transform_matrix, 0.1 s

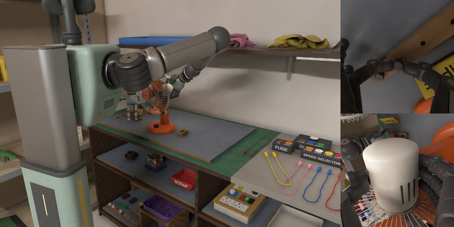R 634 -73 1021, 17 79 -58, -19 -55 -81, 67, tips 0 -47 144, 23 36 146, 0 37 146, -23 38 146. L 698 202 818, 0 0 -100, 87 50 0, 10, tips 0 16 129, 23 -78 145, 0 -11 131, -23 -81 144. Base. Camera -673 -732 1369, 85 41 -31, 43 -90 -2
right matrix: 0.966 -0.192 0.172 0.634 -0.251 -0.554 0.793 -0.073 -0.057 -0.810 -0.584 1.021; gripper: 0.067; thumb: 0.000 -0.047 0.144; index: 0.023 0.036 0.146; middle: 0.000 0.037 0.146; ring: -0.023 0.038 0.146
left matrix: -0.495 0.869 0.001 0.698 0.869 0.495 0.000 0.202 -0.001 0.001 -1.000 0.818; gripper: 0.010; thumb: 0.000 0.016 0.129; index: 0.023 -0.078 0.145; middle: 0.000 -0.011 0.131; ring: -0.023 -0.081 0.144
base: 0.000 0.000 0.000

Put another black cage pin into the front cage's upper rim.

right matrix: 0.964 -0.212 0.160 0.633 -0.254 -0.556 0.792 -0.073 -0.078 -0.804 -0.589 1.016; gripper: 0.052; thumb: 0.000 0.001 0.130; index: 0.023 0.012 0.140; middle: 0.000 0.012 0.141; ring: -0.023 0.013 0.140
left matrix: -0.496 0.868 -0.002 0.696 0.868 0.496 -0.002 0.202 -0.001 -0.003 -1.000 0.833; gripper: 0.000; thumb: 0.000 0.002 0.120; index: 0.023 -0.079 0.144; middle: 0.000 0.011 0.114
base: 0.000 0.000 -0.001
